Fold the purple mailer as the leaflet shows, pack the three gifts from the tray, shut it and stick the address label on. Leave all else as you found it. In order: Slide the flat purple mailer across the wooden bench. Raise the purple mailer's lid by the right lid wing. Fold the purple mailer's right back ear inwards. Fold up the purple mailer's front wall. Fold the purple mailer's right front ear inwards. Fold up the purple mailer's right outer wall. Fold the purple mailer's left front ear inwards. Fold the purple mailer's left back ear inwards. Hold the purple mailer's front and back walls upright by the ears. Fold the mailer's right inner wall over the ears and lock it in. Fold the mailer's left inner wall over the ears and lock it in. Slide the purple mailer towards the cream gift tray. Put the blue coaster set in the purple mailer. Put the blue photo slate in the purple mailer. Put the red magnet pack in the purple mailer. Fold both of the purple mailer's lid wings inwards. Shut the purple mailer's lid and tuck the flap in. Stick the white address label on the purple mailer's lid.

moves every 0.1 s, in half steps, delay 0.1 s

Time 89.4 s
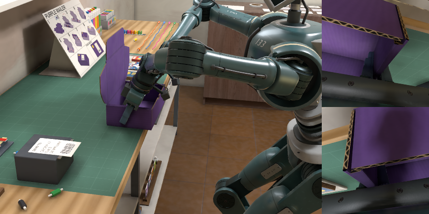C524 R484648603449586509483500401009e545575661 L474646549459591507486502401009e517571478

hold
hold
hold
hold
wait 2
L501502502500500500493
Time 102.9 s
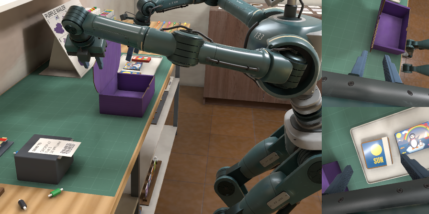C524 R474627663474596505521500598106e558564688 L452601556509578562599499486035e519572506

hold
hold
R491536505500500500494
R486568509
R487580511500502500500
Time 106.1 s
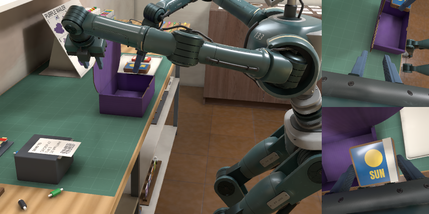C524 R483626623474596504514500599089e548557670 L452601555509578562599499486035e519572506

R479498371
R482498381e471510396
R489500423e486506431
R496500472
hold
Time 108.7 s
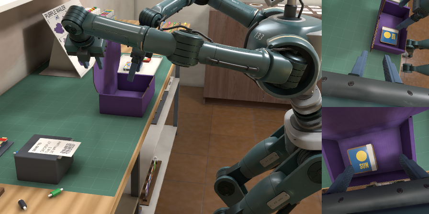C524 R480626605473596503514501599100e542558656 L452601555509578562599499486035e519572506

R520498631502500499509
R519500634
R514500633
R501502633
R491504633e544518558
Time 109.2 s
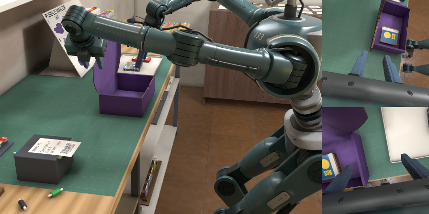C524 R485625640473596503514500599109e555558682 L452601555509578562599499486035e519572506

R484506631500498500500e539520548
R481504630
R479506631502498499500
R479506631502498499500
R479506631502498499500
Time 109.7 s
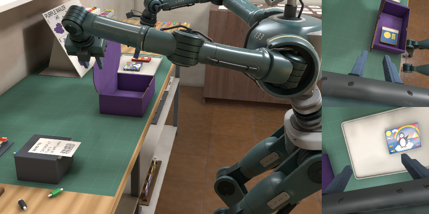C524 R480627674474596503512500599109e565565695 L452601556509578562599499486035e519572506

R481506624
R489504576
R497500527
hold
hold
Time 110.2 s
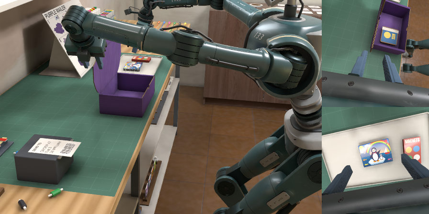C524 R477627694474596503511500599109e566570698 L452601555509578562599499486035e519572506

R499502498500498500500
hold
R494518500
R485550501
R481572500500498500500
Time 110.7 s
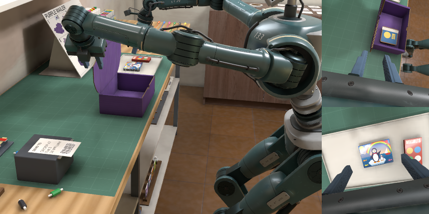C524 R476630694474596502510500599109e566571698 L452601555509578562599499486035e519572506

R484574502e480526490
R492562501
R498556501 L500500500
R500542500
hold
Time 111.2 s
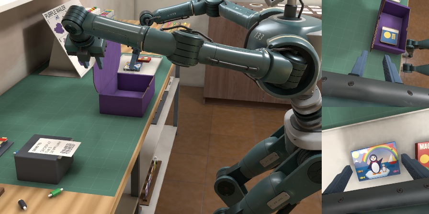C524 R473648694474596502509501600109e561578696 L452601555509578562599499486035e519572506

R500502500
R500498500
R500500500500500500486
hold
hold
hold
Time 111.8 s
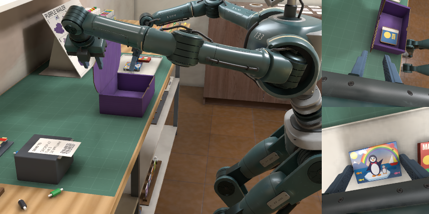C524 R473649694474596502509501600104e561579696 L452601556509578562599499486035e519572506

hold
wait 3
R503464497
R508432487
R514424450
R519444412500502500500
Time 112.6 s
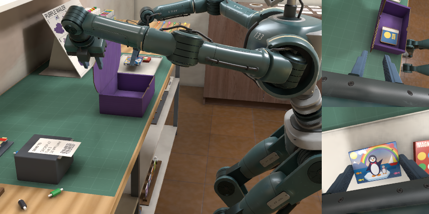C524 R474640692474596502510501600100e562576697 L452601556509578562599499486035e519572506

R522460386500504500500e502458489
R524470379500504500500e495458481
R525474374
R525474374498504501500
R523472375
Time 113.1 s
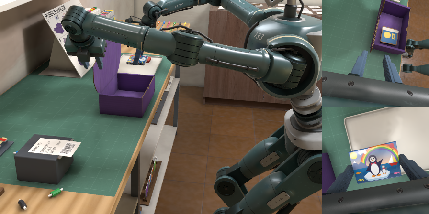C524 R481631662474596503512500599100e562565693 L452601556509578562599499486035e519572506

R519474376499504498500
R509480373e458470437
R498488371e454474425
R489494370498500501500e451484418
R484496372e448494410
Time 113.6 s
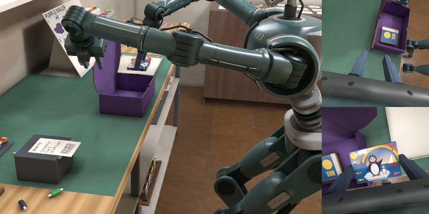C524 R483626629474597504515500599100e553558679 L452601556509578562599499486035e519572506

R480498373e453498404
R479498371
R479498371
R481498383
R488498426
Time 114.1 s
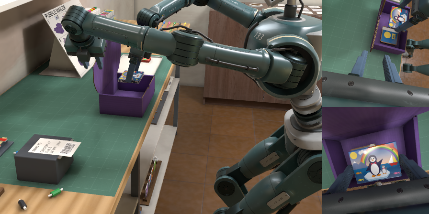C524 R478626596475597504515500599100e541558653 L452601556509578562599499486035e519572506

R497498474
hold
hold
R498498501
hold
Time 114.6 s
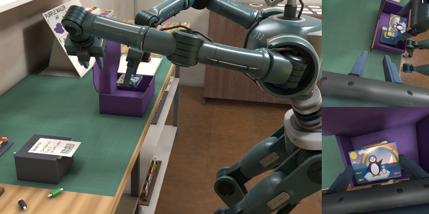C524 R477626589474597504515500599100e539560644 L452601556509578562599499486035e519572506

R501518502
R501550502
R500570500
R500568500
R502556499
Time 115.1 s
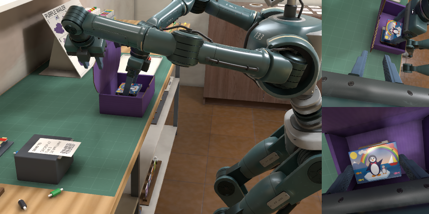C524 R477637589474597504515500599100e537564644 L451601556509578562599499486035e519572506

R502544499
R500530500501500502510
R500512500
hold
hold
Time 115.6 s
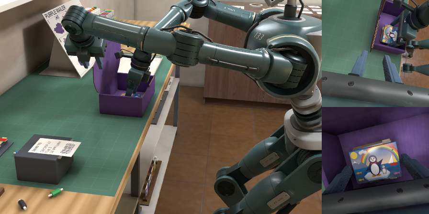C524 R477645589473596504515500599110e535568644 L452601556509578562599499486035e519572506

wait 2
R501442504
R504392516
R512398555
R519442599e536456587
R521476629e543472606
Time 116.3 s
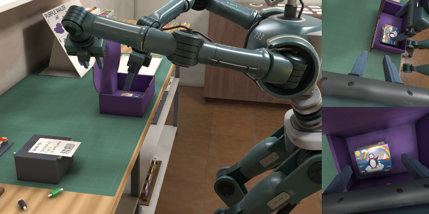C524 R478629594473596504515500599110e539560649 L452601555509578562599499486035e519572506

R522488639e548486610
R525496640e554498608
R522498639501500497460e558504600
R517500641501500497460e559512592
R511500643502502499460e560516583
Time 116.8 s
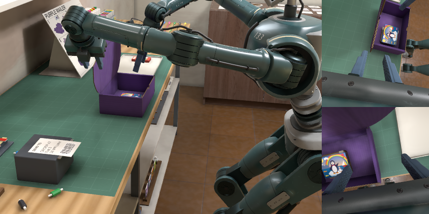C524 R484626629473596503515500599107e553557677 L452601556509578562599499486035e519572506

R506502640500502500468e557520571
R502504640500502500500
R499504643502504499500
R499504643
R499504643
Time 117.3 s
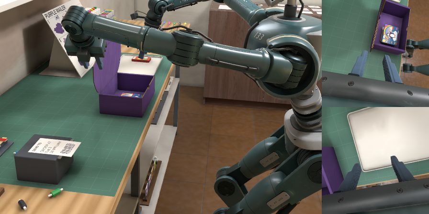C524 R485626666474596504516501599066e567563696 L452601556509578562599499486035e519572506

R500504640500502500500
R500504640500504500500e519520518
R500504640502504499500e510516511
R500504640e498518505
R501504632502502499500
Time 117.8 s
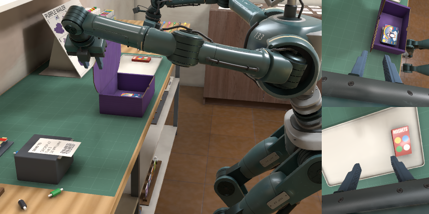C524 R485627703474596504519501598066e574569703 L452601556509578562599499486035e519572506

R500502583
R498500529
R498498501
hold
hold
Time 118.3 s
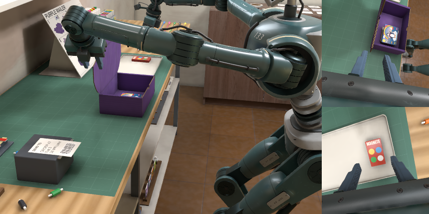C524 R485627722474597505520500598066e572573702 L452601556509578562599499486035e519572506

hold
R489534500500498500497
R480568503
R478580504500498500500
R486568503501498502500
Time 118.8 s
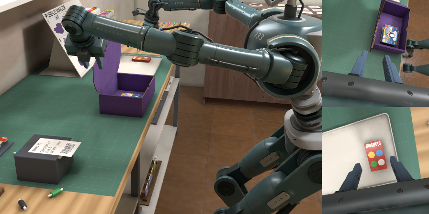C524 R483634722474597505519500598063e569576702 L452601555509578562599499486035e519572506

R494556500501498502500
R498550501
R498530501
R500512500
hold
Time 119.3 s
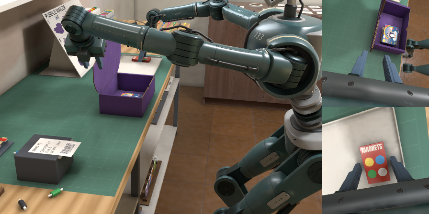C524 R480649722474596504518500598063e567582701 L452601556509578562599499486035e519572506

R502500499500500500482
hold
hold
hold
hold
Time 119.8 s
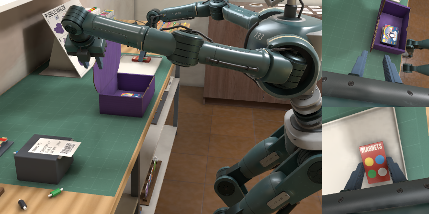C524 R481649722474596504518500598049e567582701 L452601556509578562599499486035e519572506

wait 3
R502460495
R505426479
R507428436
R506456394e522456503
R506472368499498498500e511460496
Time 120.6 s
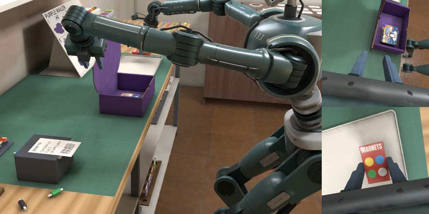C524 R481639719473596505518500598049e570576702 L452601556509578562599499486035e519572506

R505478362e498468490
R506482358e488470483
R505482360498498501500e481468477
R504480358e474466469
R504480358e465468462
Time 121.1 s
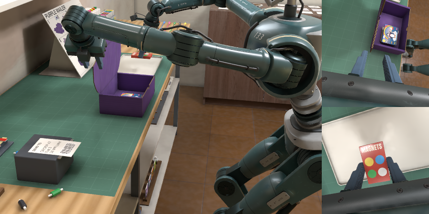C524 R484632681474596505516500599049e569567699 L452601556509578562599499486035e519572506

R504480358e460468453
R505482360e455470446
R500484360498498501500e451472435
R494488360
R486492361
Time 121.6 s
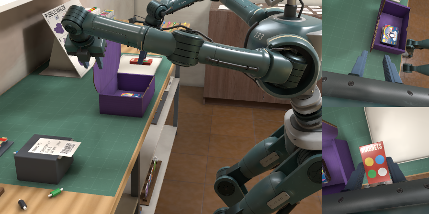C524 R485627648474596505516500599049e558559686 L452601556509578562599499486035e519572506

R481496360
R477500359
R477500359
R477500359e458506383
R478498370e467512386
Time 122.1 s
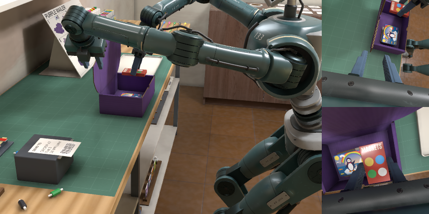C524 R480626607474596504515500599049e543558660 L452601556509578562599499486035e519572506

R487498417e482510428
R495500470e495506474
hold
hold
hold
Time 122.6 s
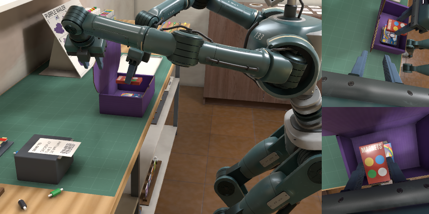C524 R477626589474596504515500599049e539559644 L452601556509578562599499486035e519572506

hold
R499500503
R499498503
hold
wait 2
R500542500
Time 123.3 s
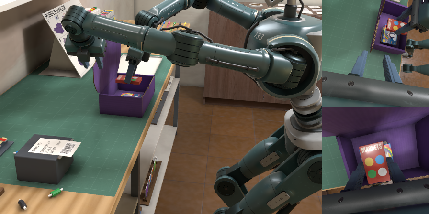C524 R477626590474596504515500599049e539559644 L452601556509578562599499486035e519572506

R500582500
R500586500
R500556500500500500512
R502528499
hold
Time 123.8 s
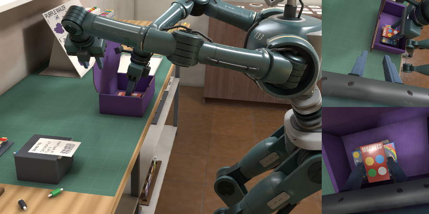C524 R477642590474596504516500599057e536566644 L452601556509578562599499486035e519572506

R500500500
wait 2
R502448506500498500500
R506402517498494501475
R516402550498480505500
R525434582499464509500e544456605
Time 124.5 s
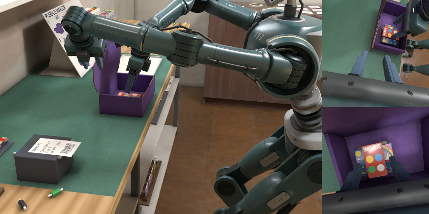C524 R478632591473596503514500599056e538562647 L451601555509578562599499486035e519572506

R529454604500452511500e557472628
R531462610498448511500e565492634
R532466612497448510500
R530468612498446511500
R519466610495440515500
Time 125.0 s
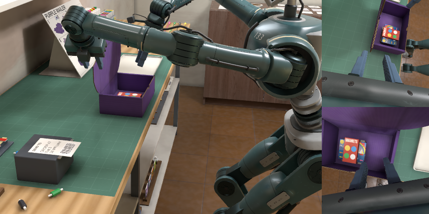C524 R485618616466593489473502596036e554557679 L452601556509578562599499486035e519572506

R504464605491434516500
R486466597485432518500
R470468583483430517500
R455468565483430517500
R447470547484432514500
